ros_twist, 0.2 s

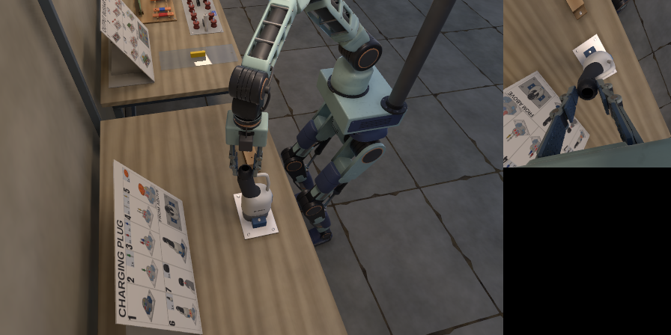R 494 334 257, 0 0 -100, -96 29 0, 40. Base. Camera 646 880 999, -18 -58 -79, -97 24 4

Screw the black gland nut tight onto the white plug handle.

twist: {linear: {x: 0.000, y: 0.000, z: 0.000}, angular: {x: 0.00, y: 0.00, z: 0.00}}
gripper: {position: 0.051}
cmd_vel: {linear: {x: 0.000, y: 0.000}, angular: {z: 0.00}}
